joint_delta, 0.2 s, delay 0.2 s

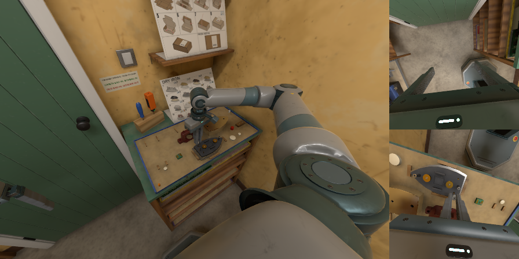R joints 74 61 -79 124 81 -91 55, 489 -316 89, 0 0 -100, -13 99 0, 13. L joints 74 63 -71 122 87 -98 57, 496 345 142, 0 0 -100, 0 -100 0, 128. Torso joints 732. Base. Head -34 44. Camera 123 -46 621, 59 -40 -70, -56 -83 0

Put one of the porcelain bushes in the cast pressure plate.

R489502493502487511501498 B500500500
